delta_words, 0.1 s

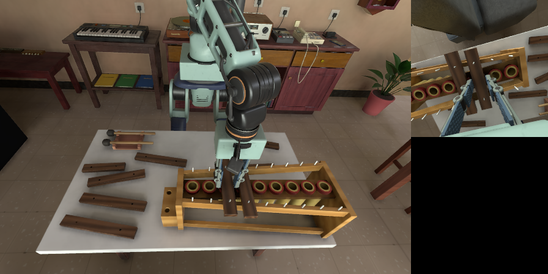R 84 444 288, -1 100 0, -100 -1 -3, 36. Base. Camera 1376, 4 71 71, 100 -5 0

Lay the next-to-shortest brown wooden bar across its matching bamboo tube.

R up 6 open 10 B500500500
